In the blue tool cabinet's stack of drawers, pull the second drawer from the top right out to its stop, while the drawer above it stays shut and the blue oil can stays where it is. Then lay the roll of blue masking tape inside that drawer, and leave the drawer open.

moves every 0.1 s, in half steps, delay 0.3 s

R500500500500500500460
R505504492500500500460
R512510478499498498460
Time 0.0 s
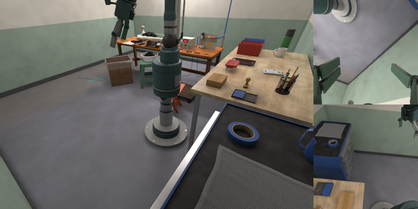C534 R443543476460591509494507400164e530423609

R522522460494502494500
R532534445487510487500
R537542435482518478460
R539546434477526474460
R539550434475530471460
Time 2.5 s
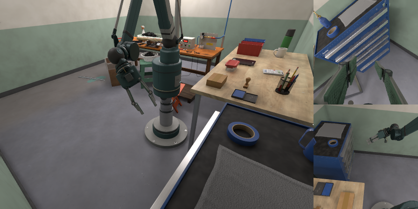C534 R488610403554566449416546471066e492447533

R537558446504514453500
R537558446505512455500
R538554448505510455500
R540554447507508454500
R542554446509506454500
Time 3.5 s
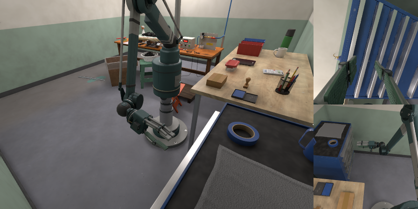C534 R510640374577516438475597494066e479495488

R562518445
R554504457501498497500
R546500467
R532498476
R524498483
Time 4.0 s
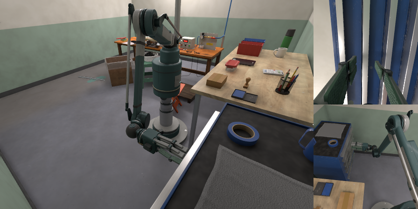C534 R528648357581500442501600500066e488521472

R514500489
R507498496
hold
hold
hold
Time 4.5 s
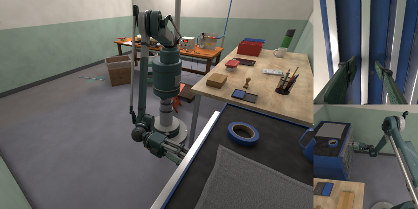C534 R534648353581500441500600500066e492521470

R500500500500500500460
R500500500500500500460
R500500500500500500460
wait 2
R500500500500500500460
R500500500500500500467
hold
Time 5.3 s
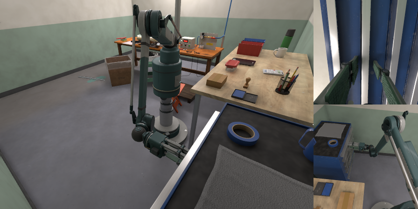C534 R534648353581500441500600500033e492521471

hold
hold
R493502504
R486500511
R469498522
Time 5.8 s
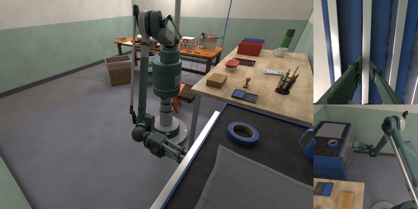C534 R534647353581499441501600499023e492521470

R449496536
R428496551
R419496559
R419496559
R419496559
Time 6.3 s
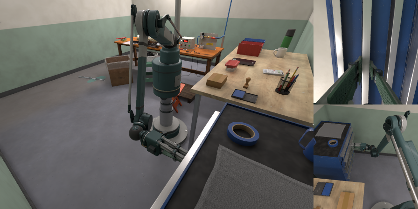C534 R525647359581499441501600499023e486520473

R417496560
R417496560
R420496561
R420496561
R420496561
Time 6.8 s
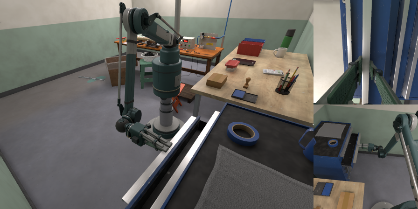C534 R505647374581499442501600499023e473518478

R420496561
R422496560
R422496560
R424496559
R429496556
